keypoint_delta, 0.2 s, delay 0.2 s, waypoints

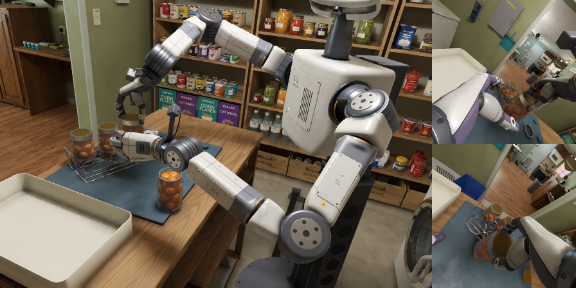R -238 389 918, 0 100 0, -87 0 49, 65, tips 15 7 125, 23 88 126, 6 88 125, -10 43 56, -22 42 51. L -198 393 802, -25 26 93, 97 0 26, 96, tips 15 9 124, 21 -101 126, 4 -102 126, -13 -103 122, -28 -102 104. Base. Camera 623, 4 45 89, 100 -8 0

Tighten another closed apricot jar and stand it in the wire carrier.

R462464519494499523506499476t500526497i499488500m500485498r500500500l501499501 L433501563502500498509500506t500500500i500499500m500500500r500500500l499499500 B500500500
